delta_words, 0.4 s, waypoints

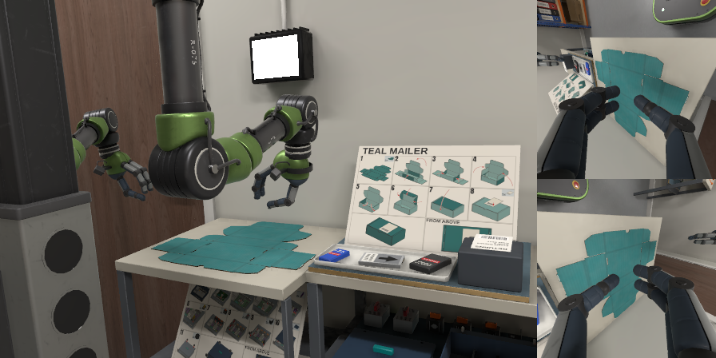R -19 226 1097, -57 70 43, -67 -70 26, 19, tips 0 -18 145, 12 18 147, -12 18 147. L -374 228 1294, 67 70 -26, -57 70 43, 19, tips 0 19 145, 12 -17 146, -12 -17 146. Base. Camera 418, -1 16 99, 100 6 0

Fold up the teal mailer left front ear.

R near 4 tipnear 1 open 1t500500500i500501500m500501500 L up 2 near 4 tipaway 0 open 1t500501500i500500499m500500499 B502504491
